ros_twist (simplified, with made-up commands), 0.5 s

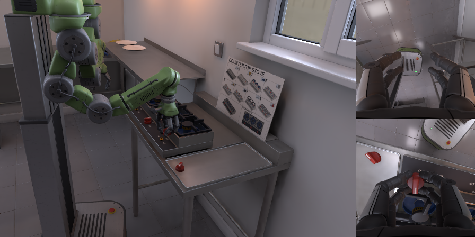R 432 -126 112, 1 -1 -100, -54 84 -1, 11, tips 20 -13 145, 18 15 145, -18 13 145, -18 -14 145. L 90 454 121, 0 0 -100, 100 6 0, 60, tips 18 38 147, 18 -38 146, -18 -38 146, -18 38 146. Base. Camera 279 -1262 728, 16 89 -43, 99 -15 5

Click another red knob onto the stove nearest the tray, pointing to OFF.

right_twist: {linear: {x: -0.031, y: 0.074, z: -0.064}, angular: {x: -0.01, y: -0.01, z: -0.33}}
right_gripper: {position: 0.001}
right_thumb: {thumb_x: 0.000, thumb_y: 0.000, thumb_z: 0.000}
right_index: {index_x: 0.000, index_y: 0.000, index_z: 0.000}
right_middle: {middle_x: 0.000, middle_y: 0.000, middle_z: 0.000}
right_ring: {ring_x: 0.000, ring_y: 0.000, ring_z: 0.000}
left_twist: {linear: {x: -0.001, y: 0.001, z: 0.000}, angular: {x: 0.00, y: 0.00, z: 0.00}}
left_gripper: {position: 0.060}
left_thumb: {thumb_x: 0.000, thumb_y: 0.000, thumb_z: 0.000}
left_index: {index_x: 0.000, index_y: 0.000, index_z: 0.000}
left_middle: {middle_x: 0.000, middle_y: 0.000, middle_z: 0.000}
left_ring: {ring_x: 0.000, ring_y: 0.000, ring_z: 0.000}
cmd_vel: {linear: {x: 0.000, y: 0.000}, angular: {z: 0.000}}
